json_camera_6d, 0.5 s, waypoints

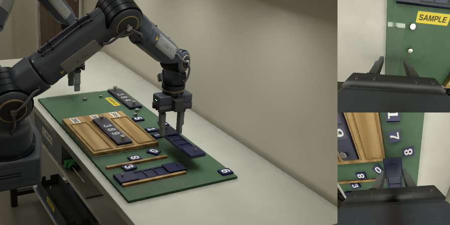R 6 55 1661, -6 93 36, 88 -13 47, 48. L -356 -102 2049, -5 93 36, 48 34 -81, 57. Base. Camera 726, 6 -93 -36
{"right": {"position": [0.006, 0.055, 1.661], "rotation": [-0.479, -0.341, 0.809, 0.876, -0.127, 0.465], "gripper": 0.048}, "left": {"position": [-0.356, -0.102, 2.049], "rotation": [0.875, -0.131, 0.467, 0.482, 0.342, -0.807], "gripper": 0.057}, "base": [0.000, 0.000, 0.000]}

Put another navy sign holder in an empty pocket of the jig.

{"right": {"position": [-0.104, 0.005, 1.760], "rotation": [-0.486, -0.346, 0.802, 0.872, -0.128, 0.473], "gripper": 0.039}, "left": {"position": [-0.356, -0.102, 2.049], "rotation": [0.875, -0.132, 0.467, 0.482, 0.342, -0.807], "gripper": 0.057}, "base": [0.000, 0.000, 0.000]}
